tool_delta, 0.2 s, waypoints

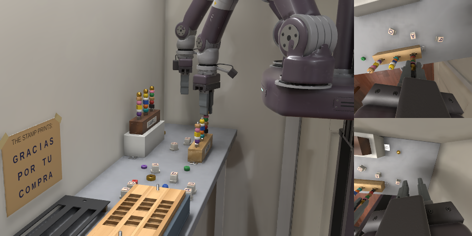R 34 263 1560, 0 100 0, -3 0 100, 26. L 103 295 1356, 1 100 0, 59 0 81, 15. Base. Camera 424, 1 23 97, 100 -2 0

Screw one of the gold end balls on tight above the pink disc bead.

R500500500500499500500 L500500500500500609496 B500500500
